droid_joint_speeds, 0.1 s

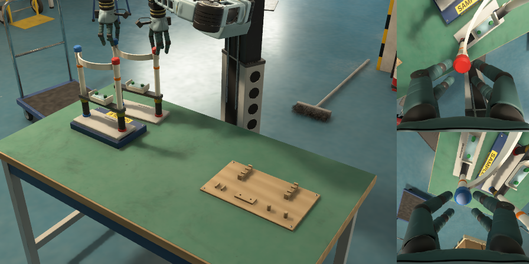R joints 109 28 -104 91 107 -85 10, 489 -90 1055, 0 0 -100, 64 77 0, 34, tips 19 -25 131, 19 25 131, -19 25 131, -19 -25 131. L joints 102 39 -90 125 -78 91 -9, 347 88 1055, 0 0 -100, -9 -100 0, 34, tips 18 25 131, 19 -25 131, -19 -25 131, -19 25 131. Torso joints 728. Base. Camera 1074 1761 1787, -40 -75 -52, -88 47 0

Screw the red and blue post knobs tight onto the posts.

[-0.13, -0.12, 0.15, -0.13, -0.08, -0.11, -1.98, 0.69, 0.000, 0.000, 0.000, 0.000, 0.000, 0.000, 0.000, 0.000, 0.000, 0.000, 0.000, 0.000, 0.14, -0.11, -0.13, -0.10, 0.05, -0.14, 2.04, 0.70, 0.000, 0.000, 0.000, 0.000, 0.000, 0.000, 0.000, 0.000, 0.000, 0.000, 0.000, 0.000, 0.000, 0.000, 0.000, 0.00]
